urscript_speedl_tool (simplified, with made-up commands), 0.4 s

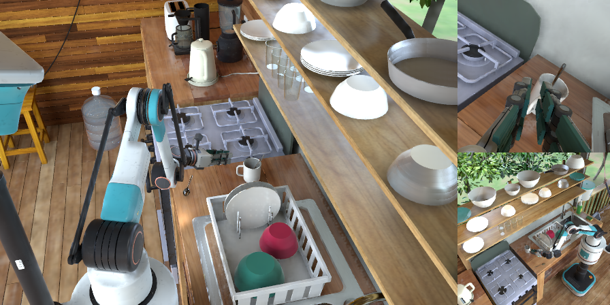R -10 1202 1474, 80 37 47, 56 -17 -81, 15. Camera 1334, 0 62 78, 100 0 0

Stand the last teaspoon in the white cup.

speedl(in_tool([-0.056, -0.076, -0.065, 0.41, -0.49, -0.34]), a=5)
rq_move(187)
